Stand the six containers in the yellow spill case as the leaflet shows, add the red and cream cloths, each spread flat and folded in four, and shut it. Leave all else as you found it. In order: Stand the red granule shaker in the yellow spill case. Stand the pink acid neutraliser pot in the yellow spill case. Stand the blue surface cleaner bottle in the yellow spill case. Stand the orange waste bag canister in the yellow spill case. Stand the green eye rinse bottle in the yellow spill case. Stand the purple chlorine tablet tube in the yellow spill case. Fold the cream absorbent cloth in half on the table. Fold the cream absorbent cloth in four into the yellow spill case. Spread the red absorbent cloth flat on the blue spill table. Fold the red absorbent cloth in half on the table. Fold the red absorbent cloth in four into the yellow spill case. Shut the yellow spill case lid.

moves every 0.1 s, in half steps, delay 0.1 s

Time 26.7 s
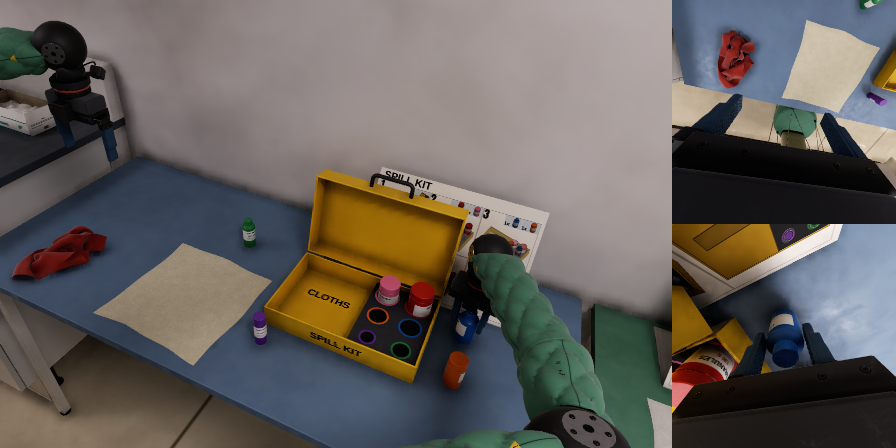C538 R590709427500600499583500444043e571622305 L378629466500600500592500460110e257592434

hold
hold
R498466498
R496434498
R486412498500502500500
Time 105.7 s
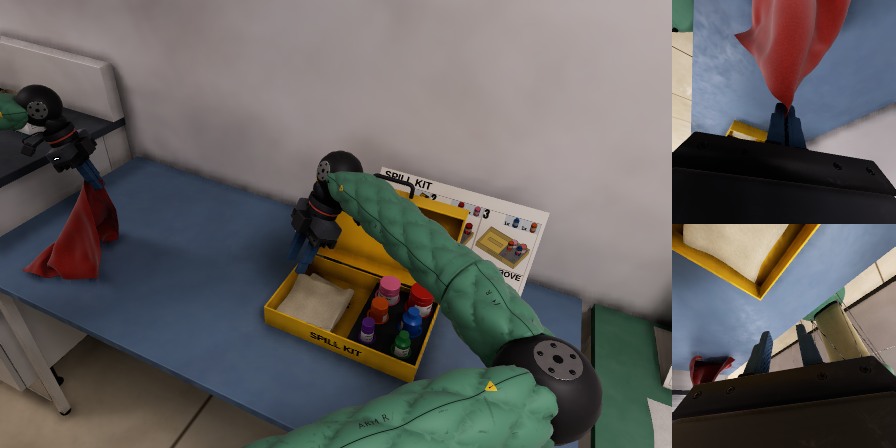C538 R487662424457588480543500410034e566613320 L369658482540592498507500600002e237612422

R472446499490532533500 L565404459497518475500
R470444499492532533500 L570408454497518475500
R470442500492532535500 L574412452495518475500
R472446501494532534500e507514479 L578420449493516475500
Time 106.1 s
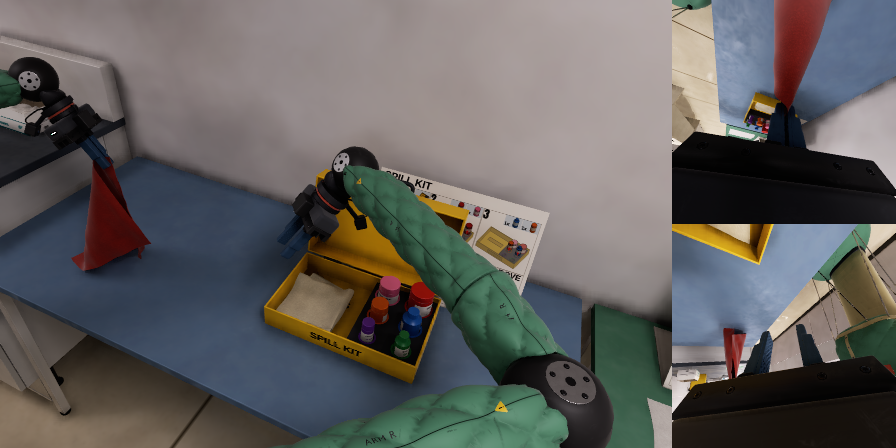C538 R481651425434574487521501402034e569617315 L383639474555583490519500598002e241610425

R471444503496532534500 L581426447493516475500
R474442501500532534500 L585430445495516477500e550492538
R473442503502532534500 L585432443493516477500e558492541
R473442503504532535500 L588434440493516477500e560496541
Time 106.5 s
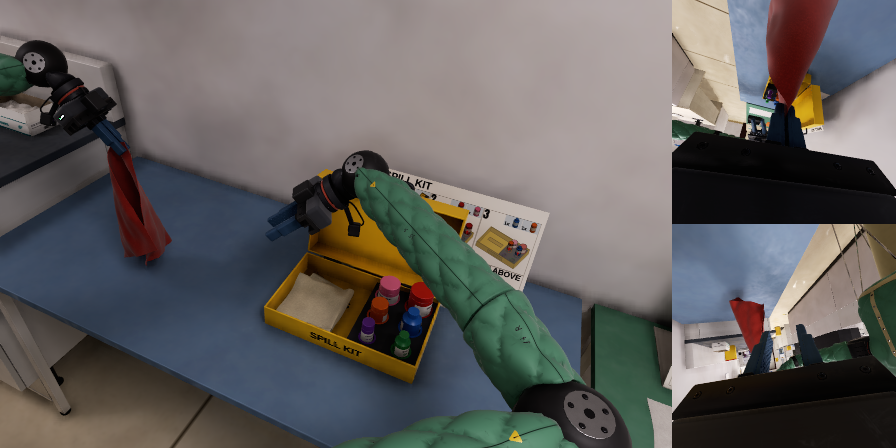C538 R475640426417555502498500400034e571619307 L400624464566572479530500595002e249608431

R473444505504532535500 L583438441492516479500e562502541
R475444505506532535500 L574444448492514481500e562504539
R473446507510532535500 L563450457492512483500e558504535
R471452511512534534500 L548464467493510487500e545506527
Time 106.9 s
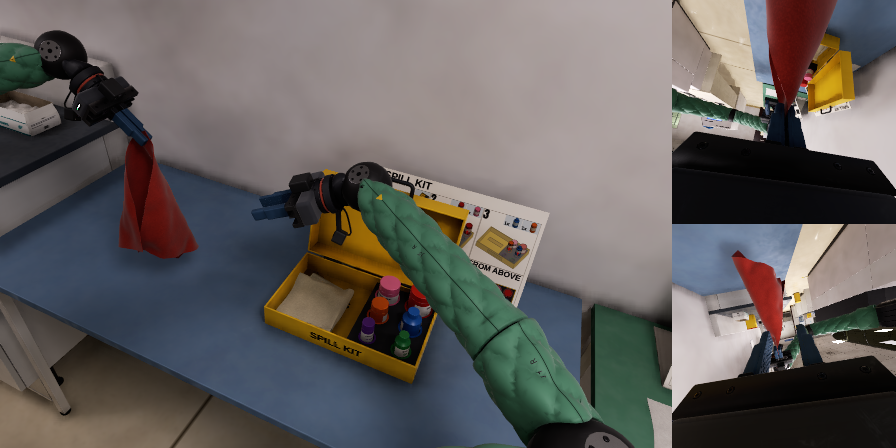C538 R470629427409534524475500403034e573623298 L417612453572561468540500592002e260607438

R466458512512532532500 L533472476497506490500
R458464515508520521500 L516484486499504494500
R450470518505510509500
R439480525
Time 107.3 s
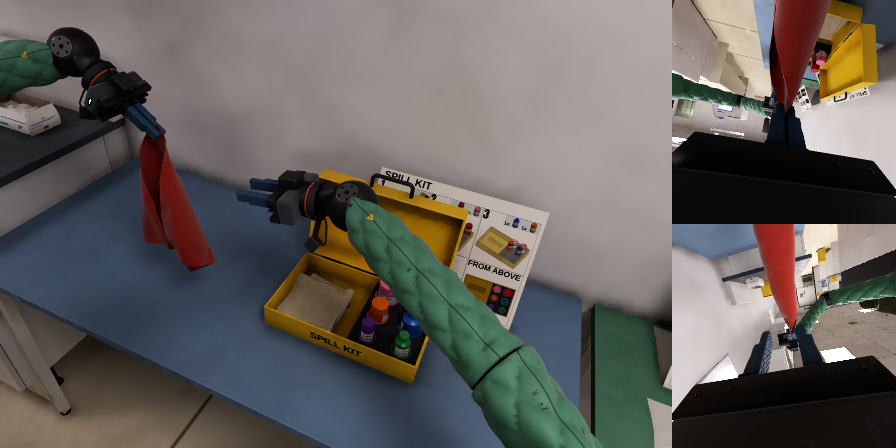C538 R462621430410515542458500409034e573626299 L423608449574556464544500590002e263607440

R438490527
R443494524
R456496517
R473498507
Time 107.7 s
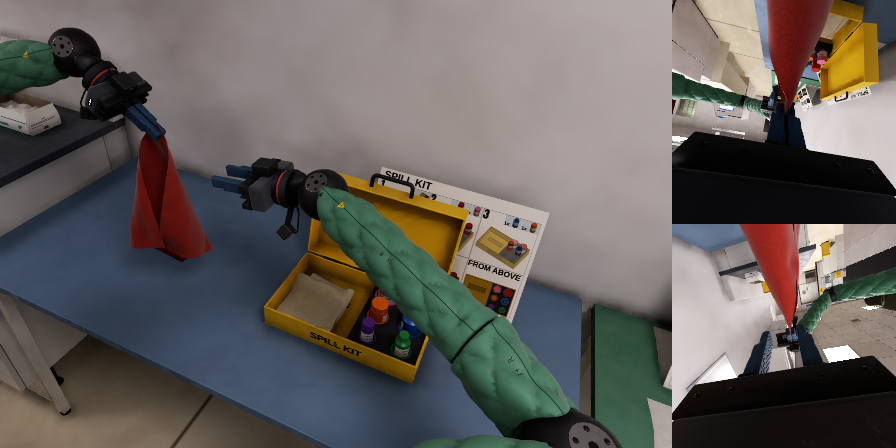C538 R451619436411514543457501410034e570624309 L423608449574556463544500590002e263607440

hold
L500496496
hold
hold
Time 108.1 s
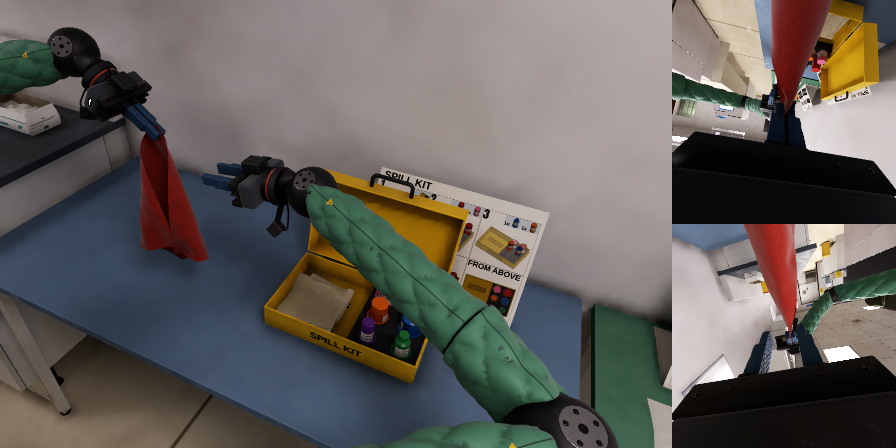C538 R448619437411514543457500410034e570624310 L423608449574556464544500590002e263607440

hold
hold
hold
L498498498
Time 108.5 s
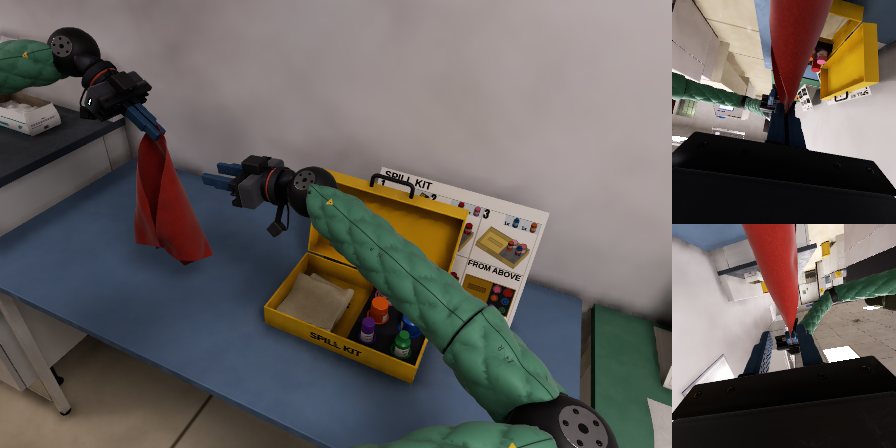C538 R448619437411514543457501410034e570624310 L423608449574556464544500590002e263607440

R500496498
hold
hold
hold
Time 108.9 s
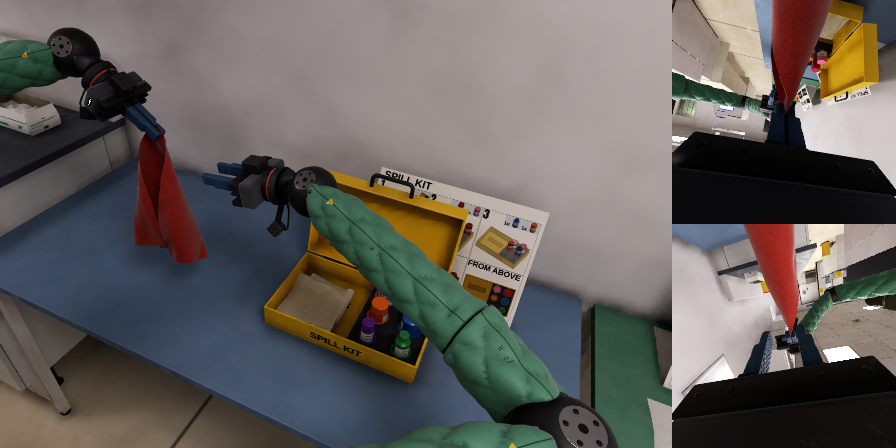C538 R449619437411514543457501410034e570624310 L423608449574556464544500590002e263607440

hold
hold
hold
hold
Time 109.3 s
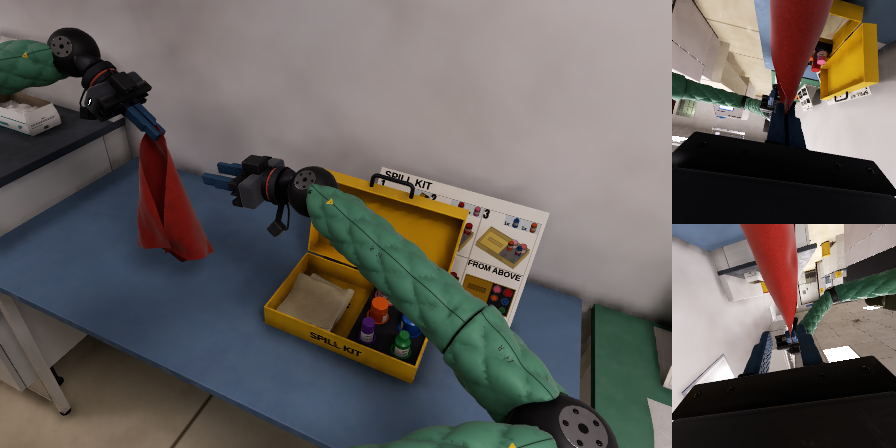C538 R449619437411514543457501410034e570624310 L423608449574556464544500590002e263607440

hold
hold
hold
hold
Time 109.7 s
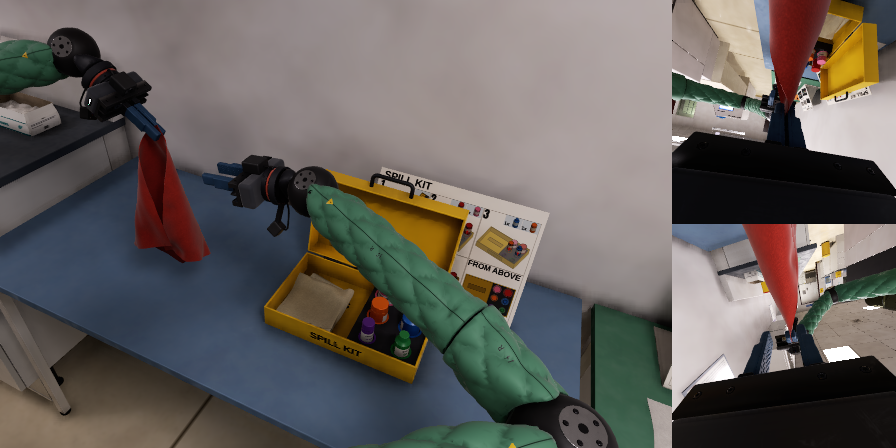C538 R449619437411514543457501410034e570624310 L423608449574556464544500590002e263607440

hold
hold
hold
hold
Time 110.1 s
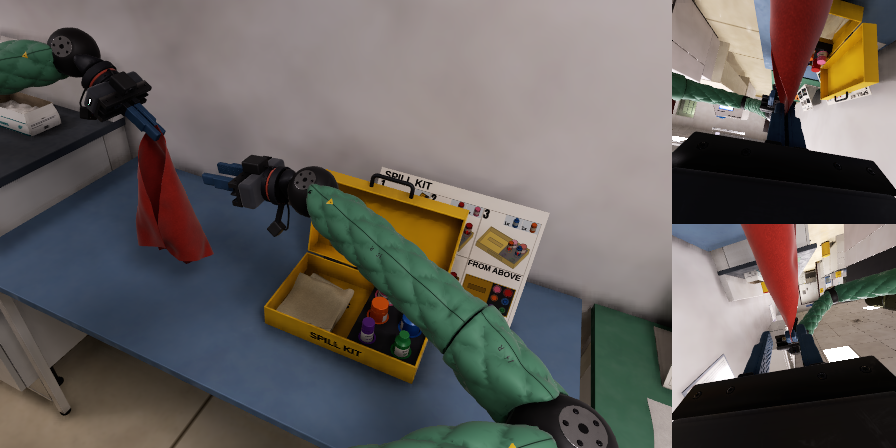C538 R449619437411514543457501410034e570624310 L423608449574556464544500590002e263607440

hold
hold
hold
hold
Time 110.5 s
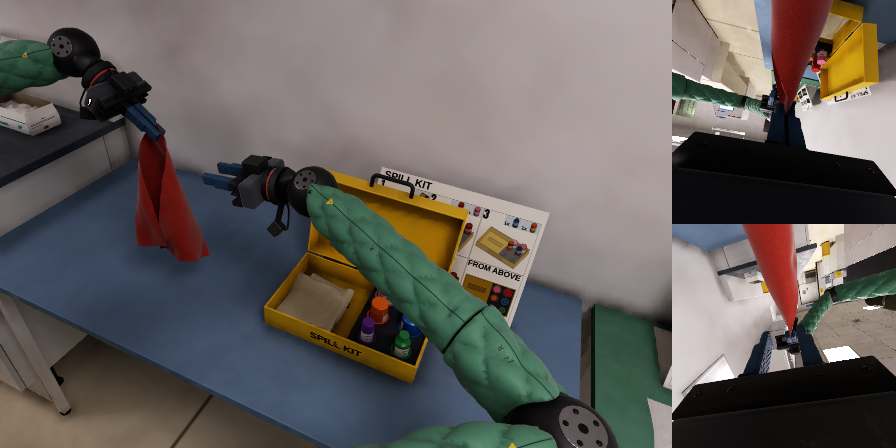C538 R449619437411514543457501410034e570624310 L423608449574556464544500590002e263607440

hold
hold
hold
hold
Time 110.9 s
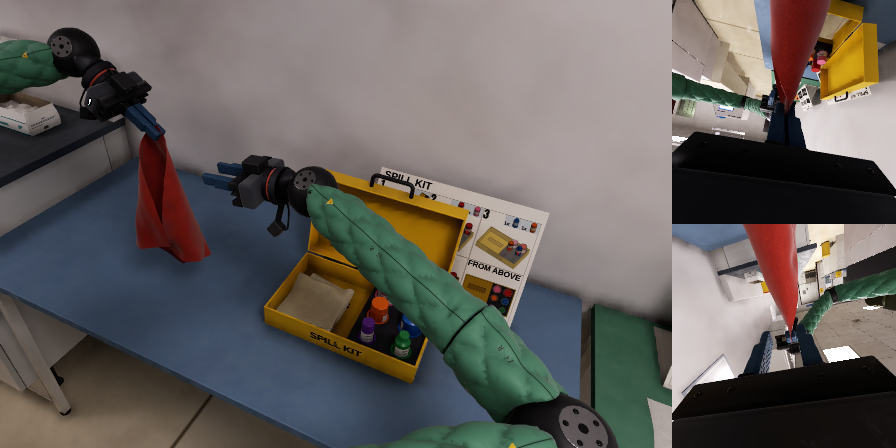C538 R449619437411514543457501410034e570624310 L423608449574556464544500590002e263607440

hold
hold
hold
hold
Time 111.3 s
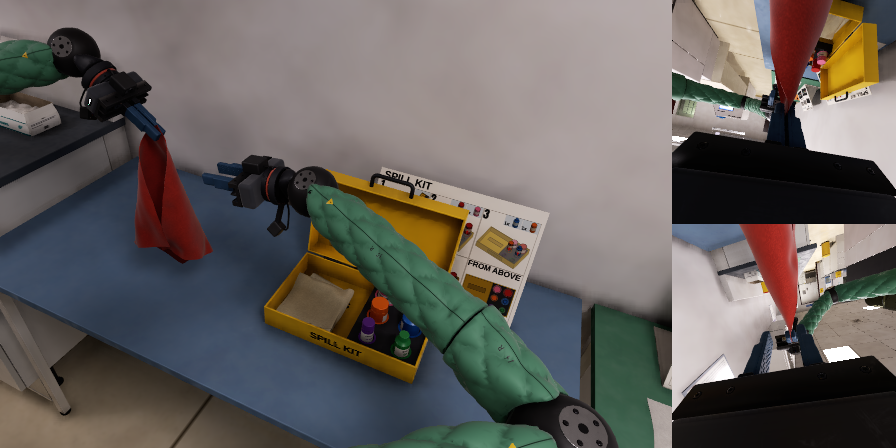C538 R449619437411514543457501410034e570624310 L423608449574556464544500590002e263607440

hold
hold
hold
hold
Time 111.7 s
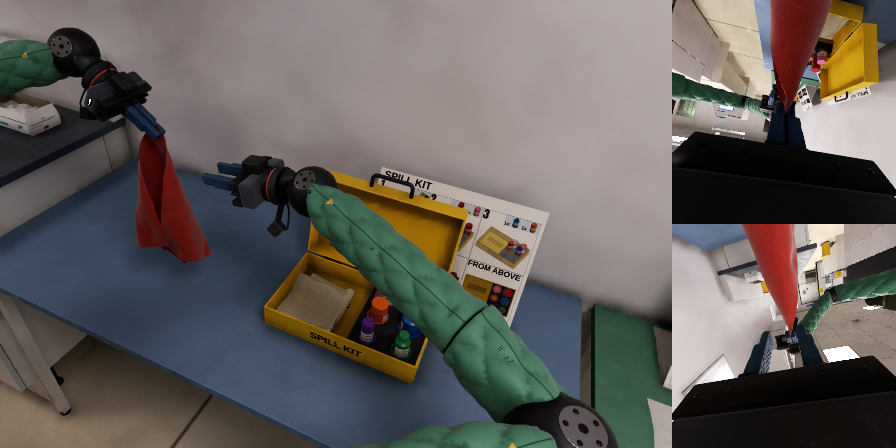C538 R449619437411514543457501410034e570624310 L423608449574556464544500590002e263607440

hold
hold
hold
hold
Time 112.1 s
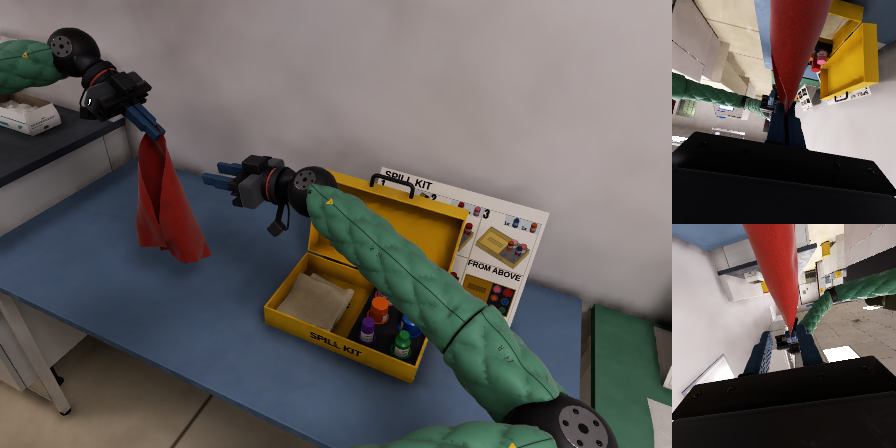C538 R449619437411514543457501410034e570624310 L423608449574556464544500590002e263607440

hold
hold
hold
hold
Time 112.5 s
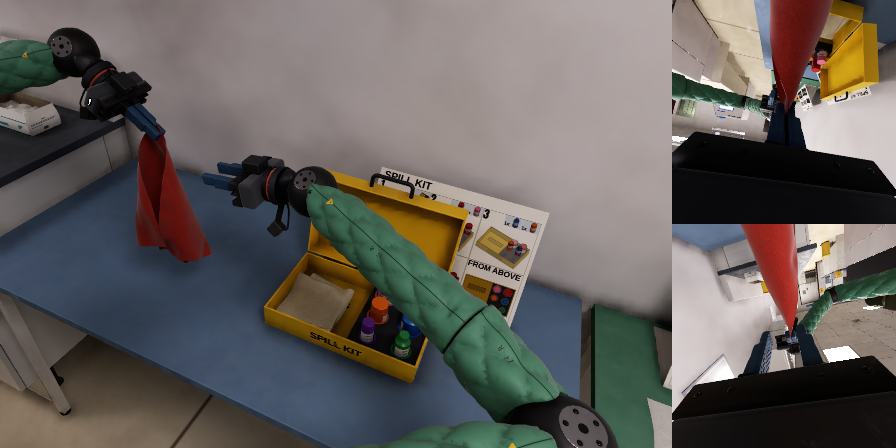C538 R449619437411514543457501410034e570624310 L423608449574556464544500590002e263607440

hold
hold
hold
hold
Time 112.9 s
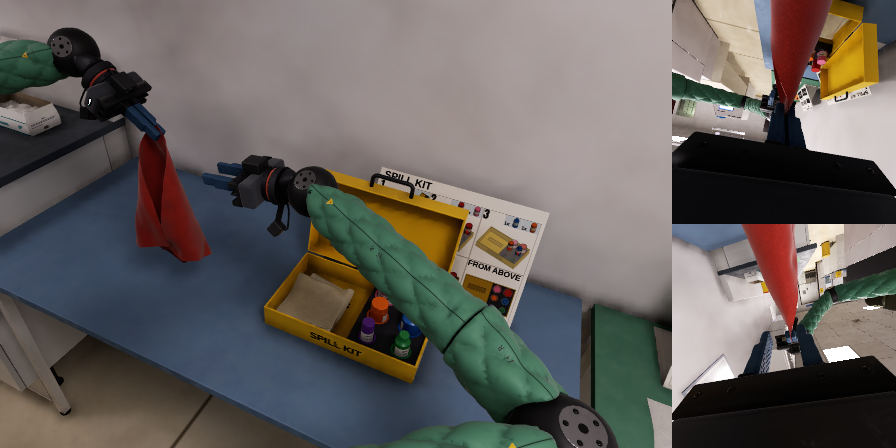C538 R449619437411514543457501410034e570624310 L423608449574556464544500590002e263607440

hold
hold
L500496498500486500500
L500496498500470500500
L498496500500456502500
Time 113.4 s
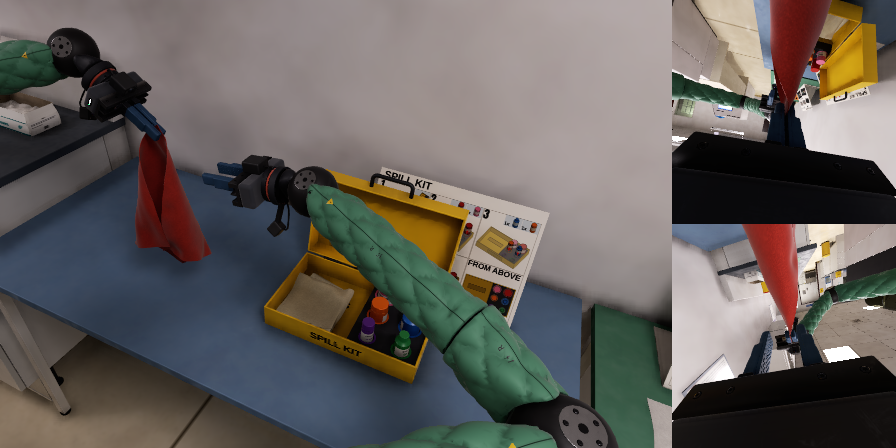C538 R449619437411514543457500410034e570624310 L423608449577556468538500593002e260606438

L500498500500450502500
L500496500500444500500
L500496502500442498500e484450480
Re497506510 L500498502502444500500
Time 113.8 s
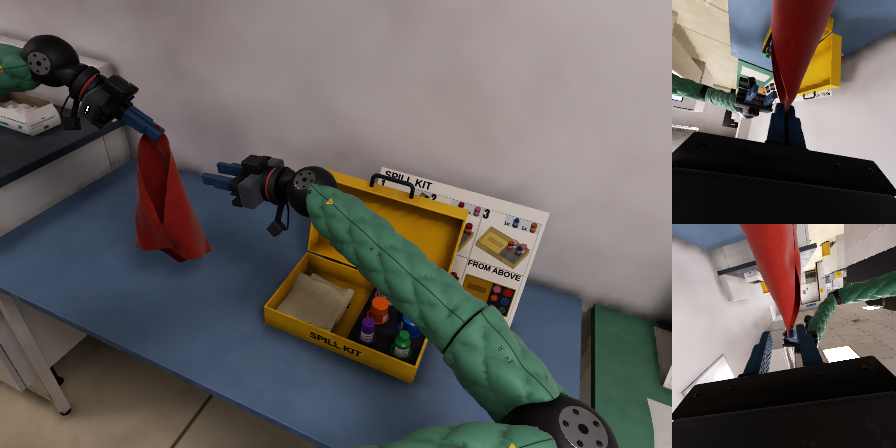C538 R449619437411514543457501410034e570624310 L423608450583556498502501600002e254597433

L500498502502446502500
L500498500500452502500
L498496500500460500500
L498496500500476500500
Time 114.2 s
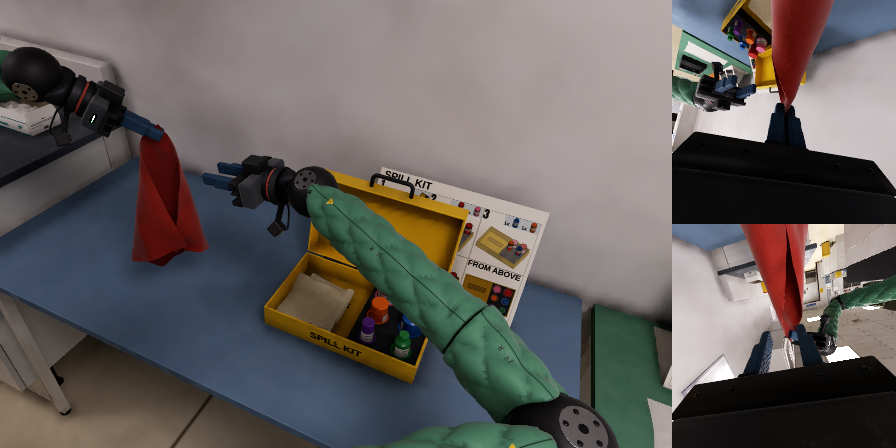C538 R449619437411514543457501410034e570624310 L423608450578557527467500594002e255589432

hold
L498498498500498500500
hold
hold
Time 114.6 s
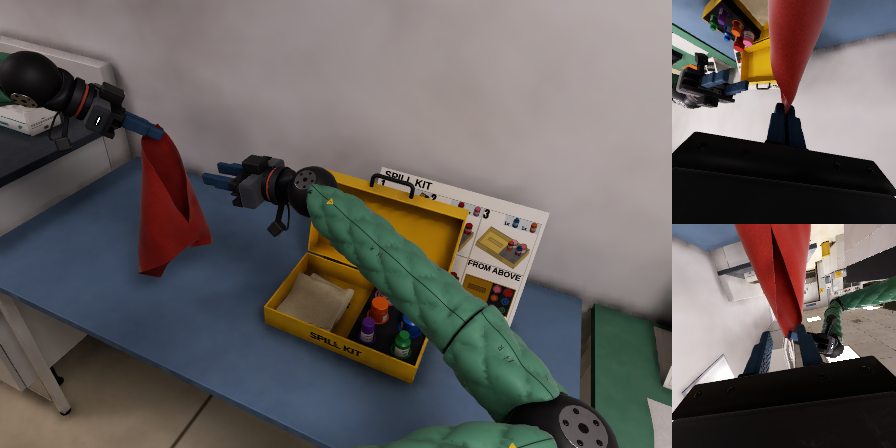C538 R449619437411514543457501410034e570624310 L423608451576556533460500592002e256589432

hold
hold
hold
hold
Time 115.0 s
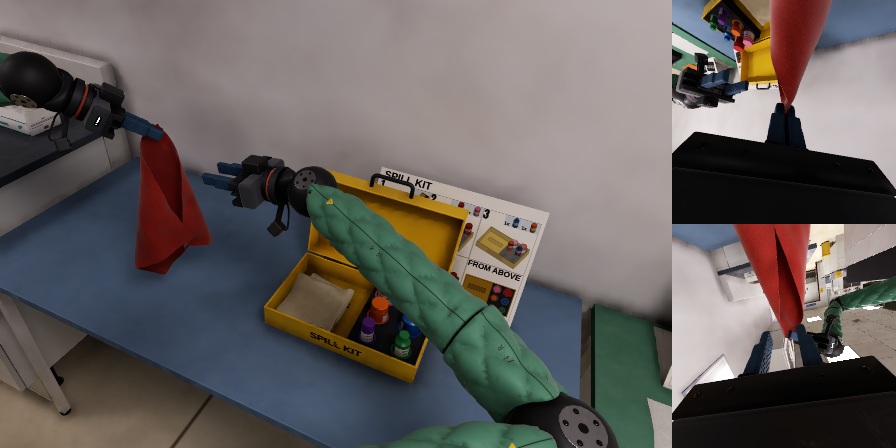C538 R449619437411514543457501410034e570624310 L423608451576556533460500592002e256589432

hold
R476492517500498502490
R453486537500496502500e480496568
R438484547500496500500 Le508496503
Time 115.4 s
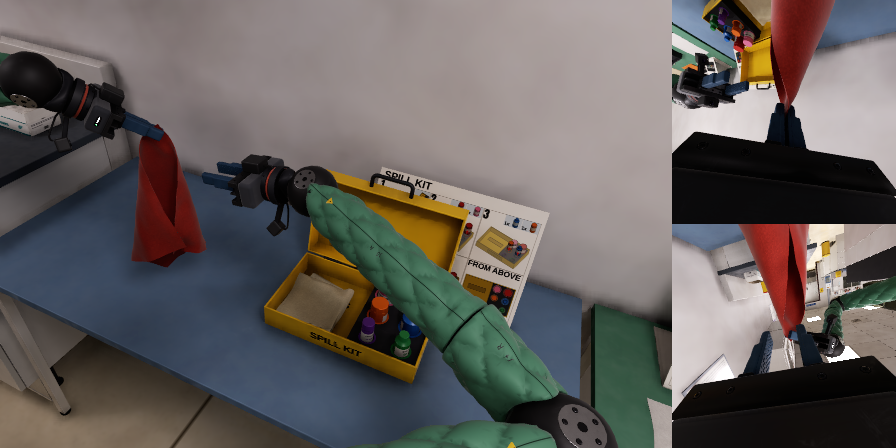C538 R446618439410513542458500409034e568623316 L423608450576556533460500592002e256589432

R432484548500496500500
R429486540
R434496531
R443494524500500500500
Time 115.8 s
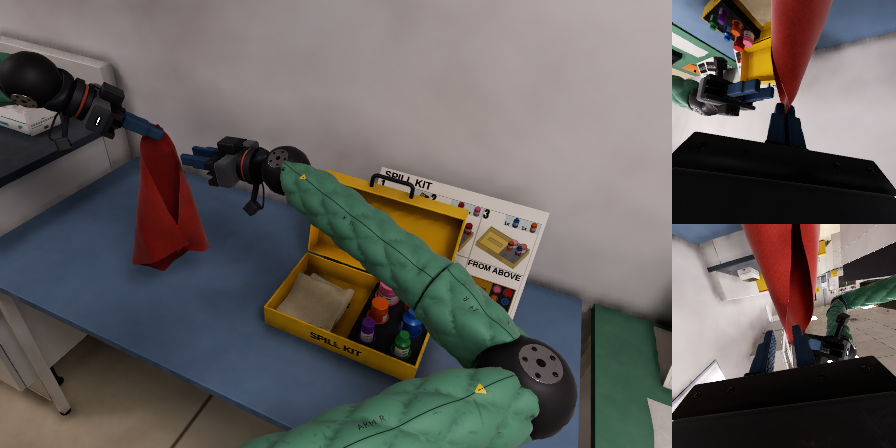C538 R432616449409513540460500408024e562619332 L423608451576556533460500592002e256588432

R454500519500500500492
R475522509
R492546501
R500560496
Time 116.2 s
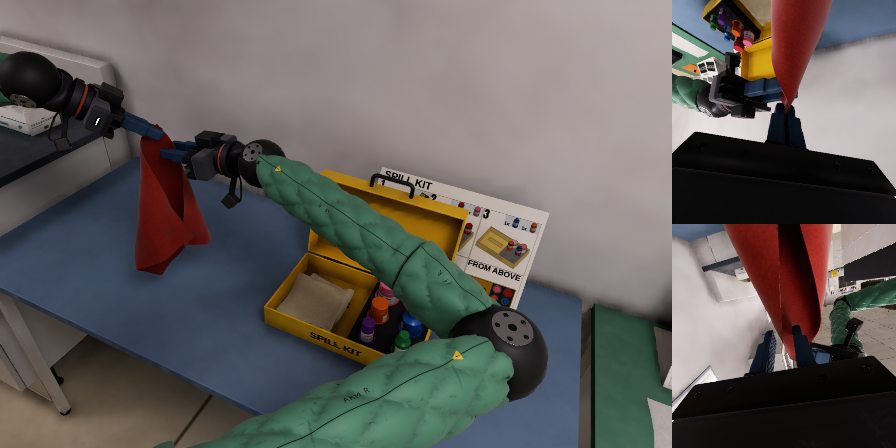C538 R423619453409514540460500408016e559621338 L423608451576556533460500592002e256588432

R503566494
R507572495
R511578493
R513578491
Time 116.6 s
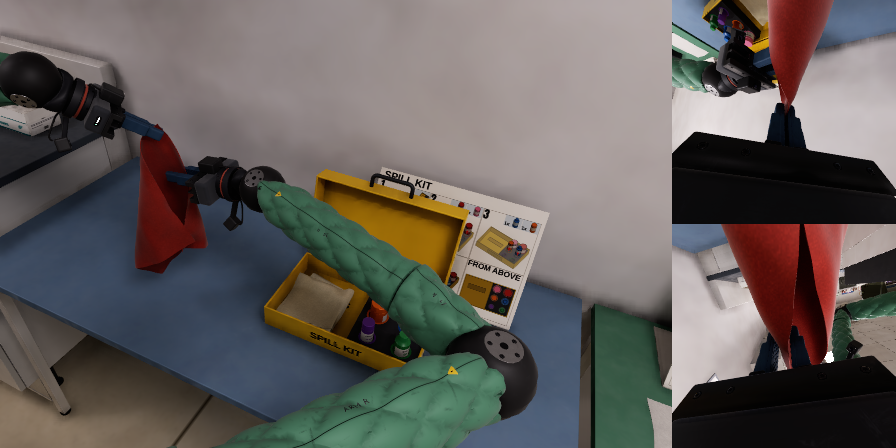C538 R424634452409514540460500408016e559633336 L423608451576556533460500592002e256588432

R513578489e497562488
R515576490
R515580490
R515578492
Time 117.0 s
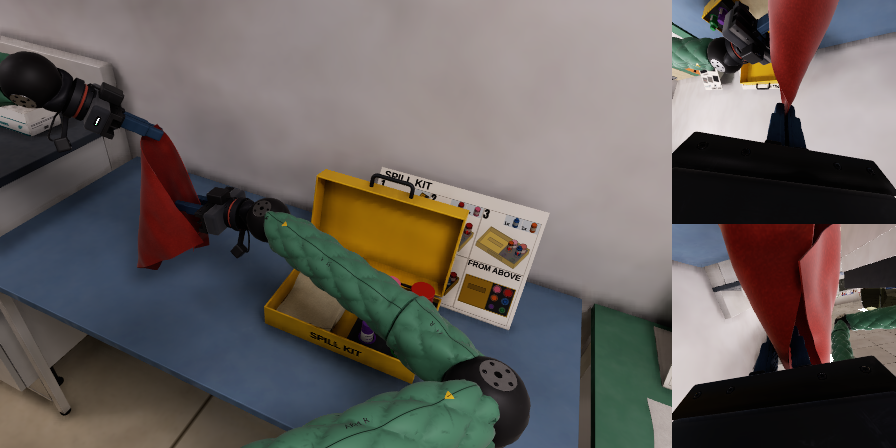C538 R427651451409513540460500408016e559645332 L423608451576556533460500592002e256588432

R513578491
R511562493
R509548493
R505524495
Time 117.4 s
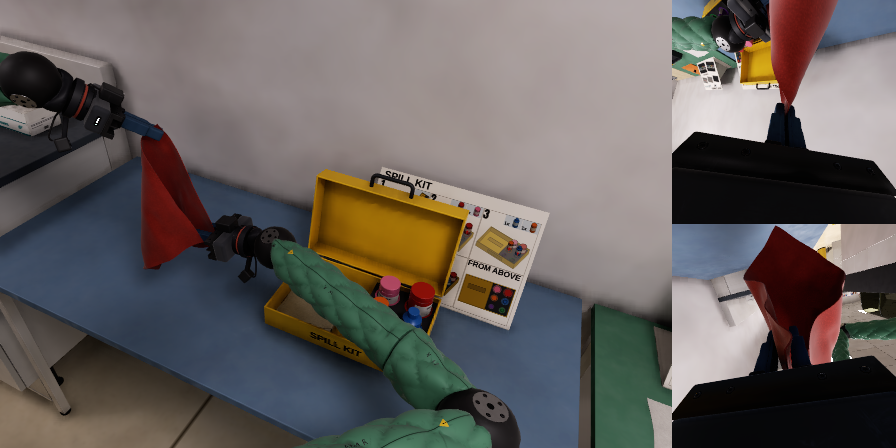C538 R430667450409513540460500408016e558656328 L423608451576556533460500592002e256588432

hold
hold
R500496498500500500492
R500498498500500500492
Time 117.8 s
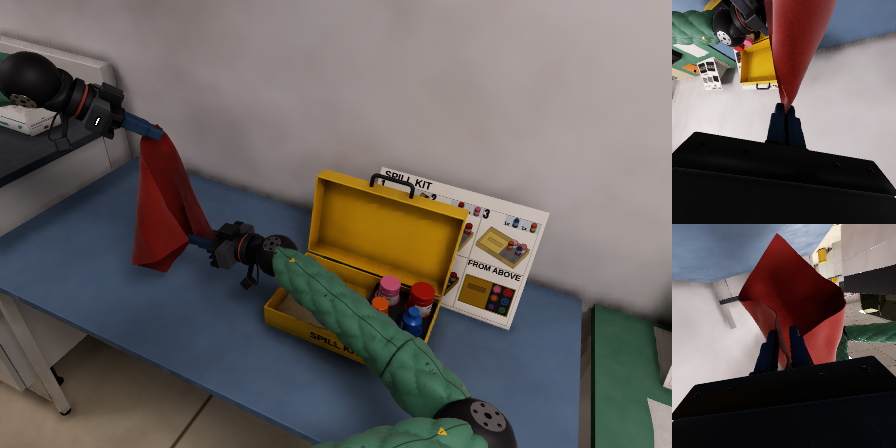C538 R430669450409513540460500408016e558656328 L423608451576556533460500592002e256588432

R500498498500500500492
hold
R500496498500500500495
hold
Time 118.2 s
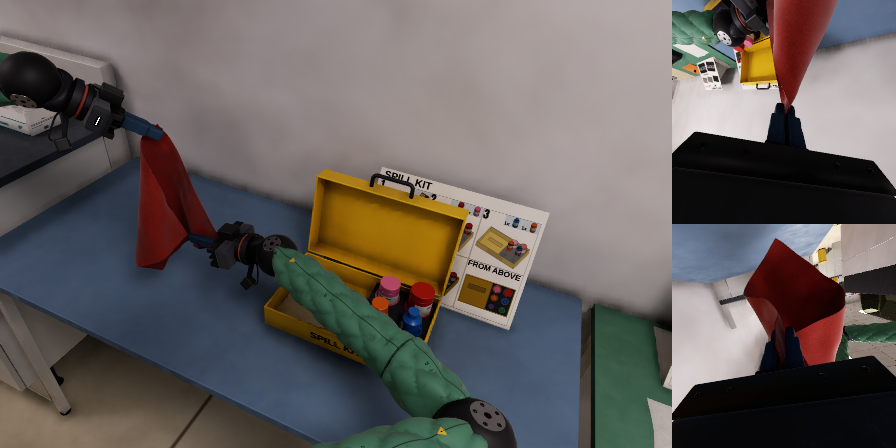C538 R430669450409513540460500408002e558656328 L423608451576556533460500592002e256588432

hold
hold
hold
hold
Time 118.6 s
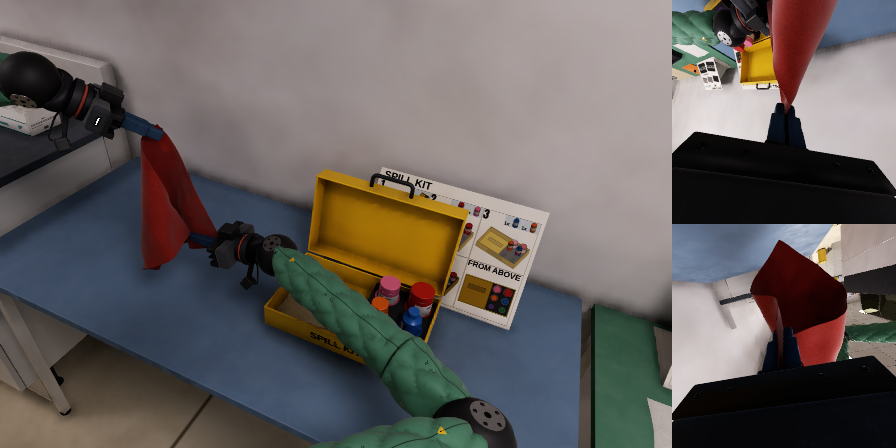C538 R430669450409513540460499408002e558656328 L423608451576556533460500592002e256588432

hold
hold
R515486506497500490500 L493494509500504500500
R530474518494500481500 L485492524500510502500
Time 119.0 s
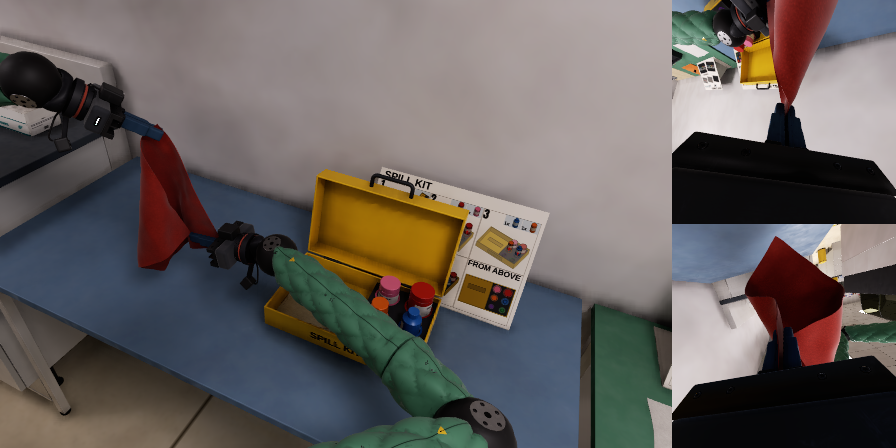C538 R430669450409514540460499408002e558654329 L423608451576556533460500592002e255588432

R541462527489500473500 L478492536500516502500
R545460527488500468500e507384529 L477494542500518502500
R553450532486500464500e498384532 L474498551500522502500
R554452535482500462500e490382537 L476504554500524504500
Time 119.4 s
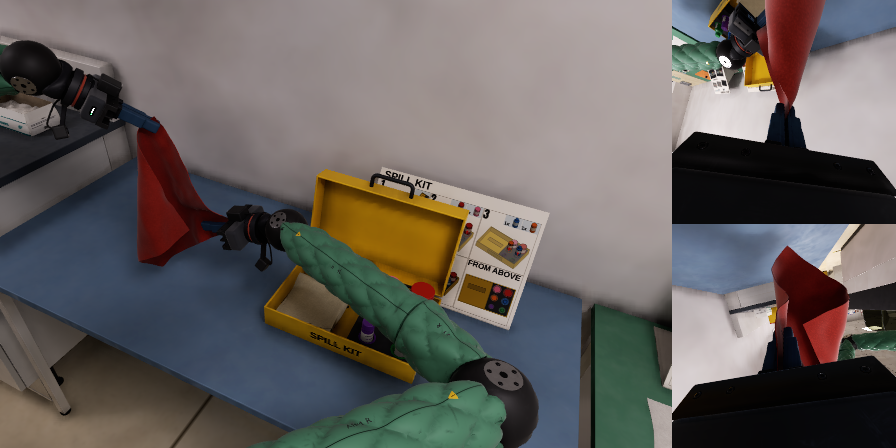C538 R439662456414534538460501408002e561629333 L418607459578558524471500596002e251592430

R556448537481500459500e479368544 L479514560500524504500
R554450539481500457500 L480524564500526504500
R554450539481500456500 L482534568500528504500
R548456538481500454500 L486544567500528504500
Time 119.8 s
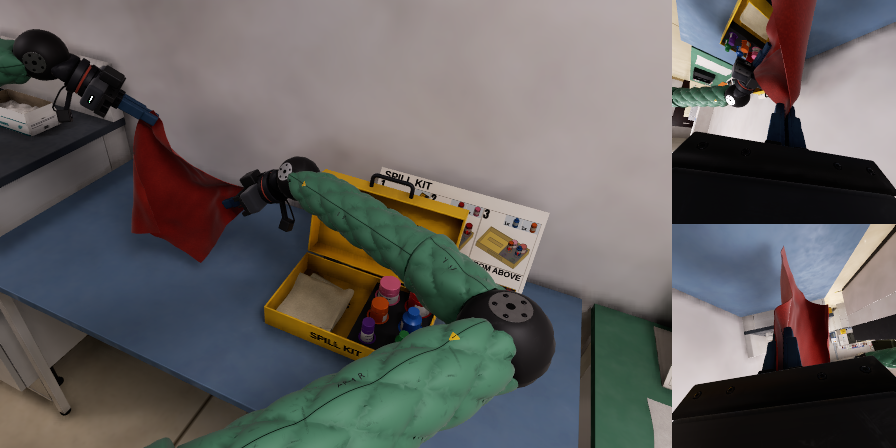C538 R450652464428562531460500408002e556602341 L413611473579560508489500599002e251600431

R546464538479502453500 L492560568502528504500e535538530
R542472537479502453500 L496570568502528504500
R538480537481500454500 L500578566502528504500
R534490538481500456500 L505586565501526506500
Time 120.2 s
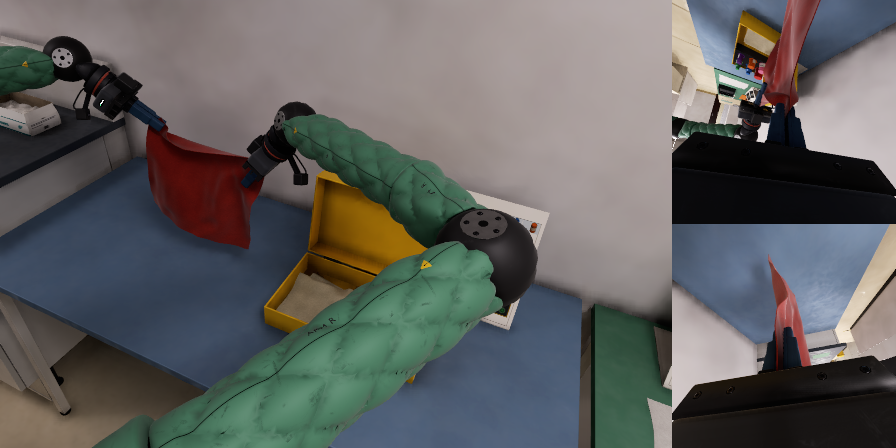C538 R460645473453586521459500409002e544582351 L411625488578562492510500600002e257608437

R526504537481500457500 L509584561501526506500
R520518535483500460500e414466579 L510572555502524504500e568536538
R516532532484500462500e417480577 L512558550504522504500
R515538528488500466500e423496574 L511546546504520504500
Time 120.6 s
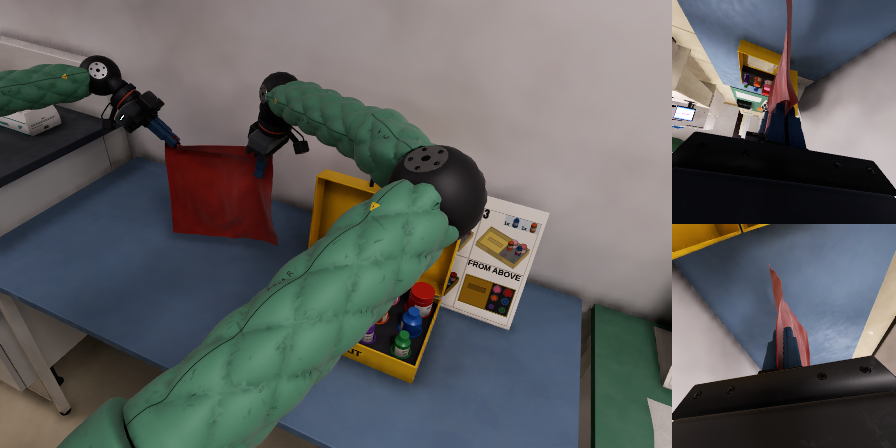C538 R465648481481598508459500409002e528572364 L413642501573565478528501596002e269615443

R514538522489500473500e432508565 L512534538502516502500
R512528518491500477500 L509528529502514502500
R505516509 L506514515
hold
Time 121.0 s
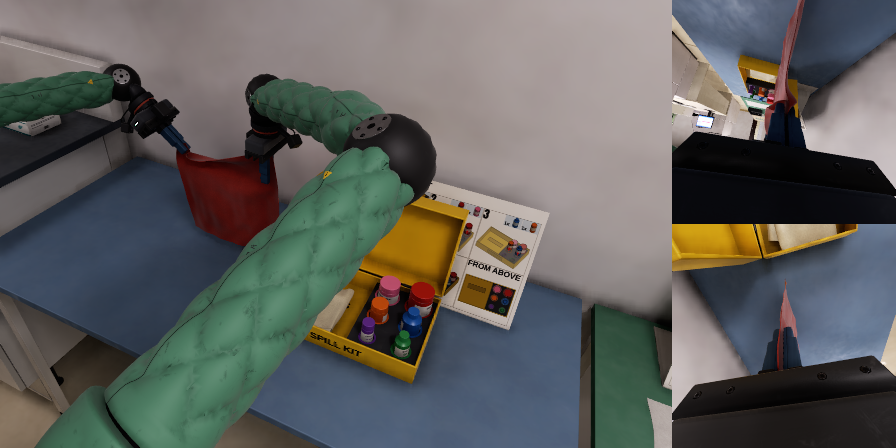C538 R467655487500600500459500409002e519571372 L415650509569566471540500592002e277618447

L500496496
L500494496
hold
hold
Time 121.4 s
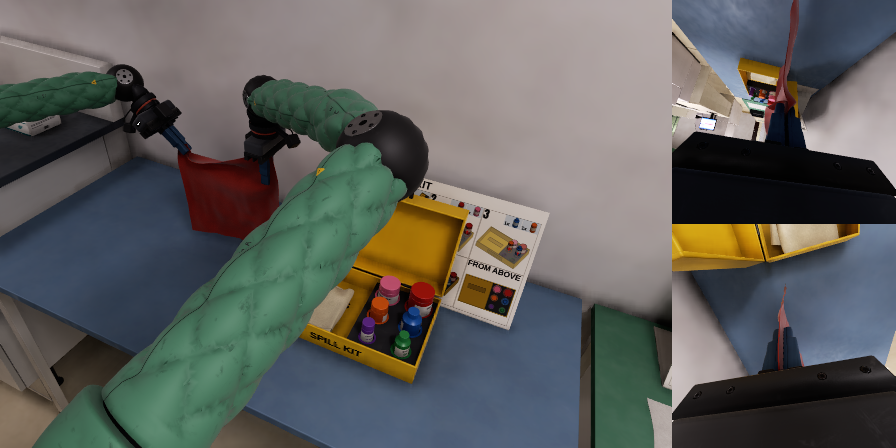C538 R467655486500600500459500409002e519571372 L415650509569567471539500592002e277618447

R502500500 L502498500
R502500500
L502496498
hold
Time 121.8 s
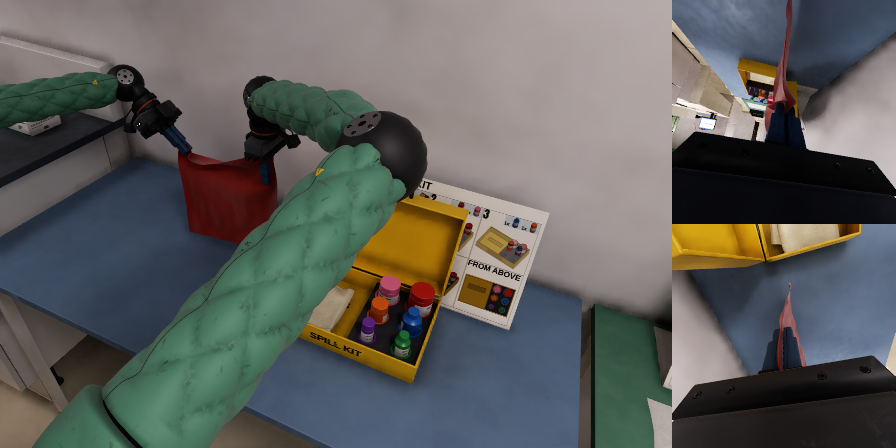C538 R467656487500600500459500409002e518571372 L415650510569567471539500592002e277618447

R500496496500500498500
L500496496
R500496498
hold
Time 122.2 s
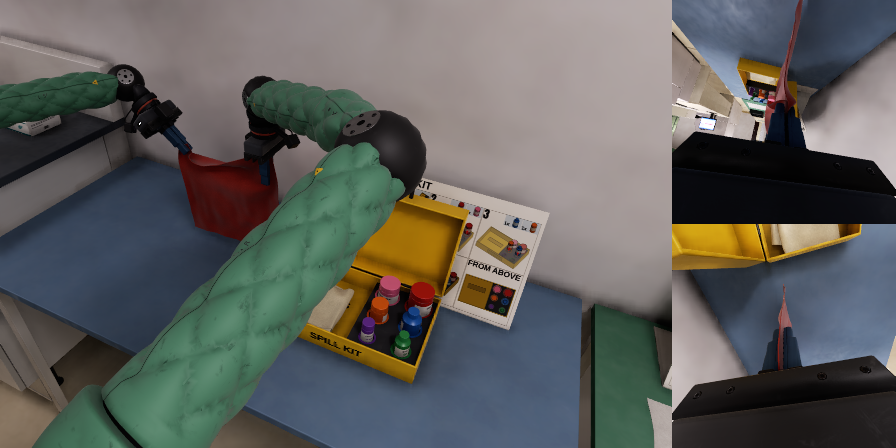C538 R467656487501600500459501409002e518571373 L415650510569567471539500592002e277618447

hold
hold
hold
hold
